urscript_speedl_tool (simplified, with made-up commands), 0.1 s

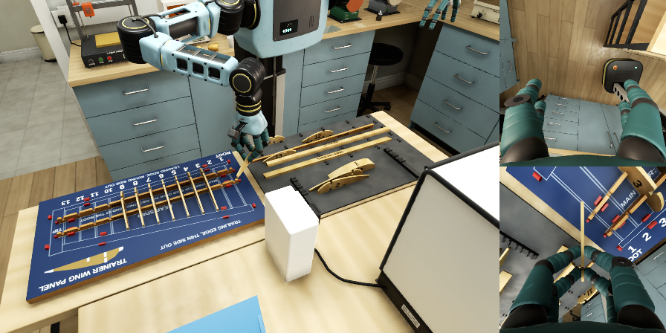R -13 534 668, 1 100 1, -88 0 47, 0, tips 19 -7 131, 19 7 131, -19 7 130, -19 -7 130. L 669 371 1198, 0 100 0, -83 0 -55, 112, tips 19 66 131, 19 -66 131, -19 -66 131, -19 66 131. Base. Camera 1482, -2 66 75, 100 3 0

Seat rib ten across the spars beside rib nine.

right: speedl(in_tool([0.160, 0.174, -0.002, 0.03, 0.01, -0.56]), a=5)
right: rq_move(255)
right: set_thumb([0.000, 0.000, 0.000])
right: set_index([0.000, 0.000, 0.000])
right: set_middle([0.000, 0.000, 0.000])
right: set_ring([0.000, 0.000, 0.000])
left: speedl(in_tool([0.000, 0.000, 0.000, 0.00, 0.00, 0.00]), a=5)
left: rq_move(0)
left: set_thumb([0.000, 0.000, 0.000])
left: set_index([0.000, 0.000, 0.000])
left: set_middle([0.000, 0.000, 0.000])
left: set_ring([0.000, 0.000, 0.000])
set_base([0.000, 0.000, 0.00])
